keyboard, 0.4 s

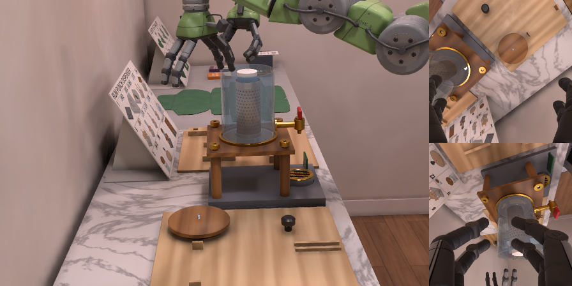R 56 356 1654, -15 82 -55, 96 -1 -27, 31, tips 19 -24 146, 18 23 146, -18 24 146, -18 -24 147. L -47 333 1339, 0 100 1, -71 1 -70, 126, tips 19 87 138, 18 -87 138, -18 -87 138, -18 87 138. Base. Camera 697, -1 35 94, 100 4 0

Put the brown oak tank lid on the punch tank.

R> d1 w1 L> f9 s3 q1
